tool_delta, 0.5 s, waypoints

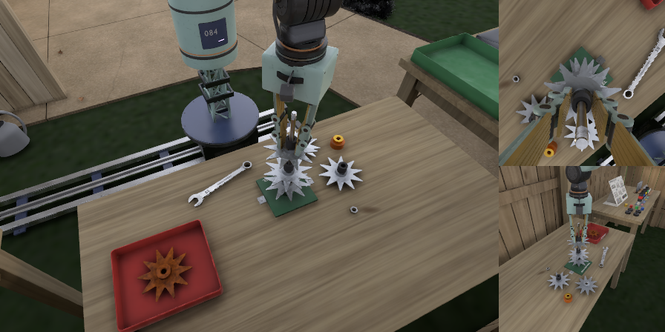R 80 521 483, 0 100 1, -87 0 49, 35. Camera 741, -3 79 62, 100 4 0

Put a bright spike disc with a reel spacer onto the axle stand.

R501500541501501500489
